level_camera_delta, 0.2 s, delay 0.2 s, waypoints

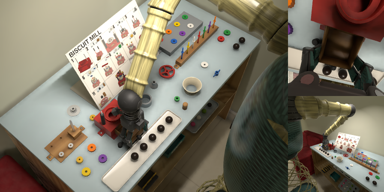R -37 1227 652, 5 100 -4, 65 0 76, 82. Base. Camera 2062, 0 83 56, 100 0 0

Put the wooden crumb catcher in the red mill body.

R493501505500500500490 B500500500
